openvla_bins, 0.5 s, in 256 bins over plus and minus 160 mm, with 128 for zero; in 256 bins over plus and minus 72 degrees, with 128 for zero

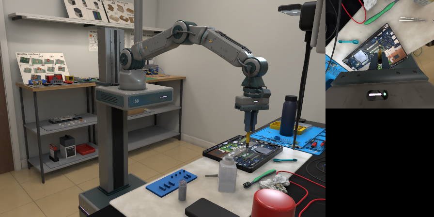R 322 73 921, -1 98 22, -98 4 -22, 10. Base. Camera 409, 2 -97 -23

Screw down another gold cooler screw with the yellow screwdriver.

128 134 131 128 128 128 0 128 128 128
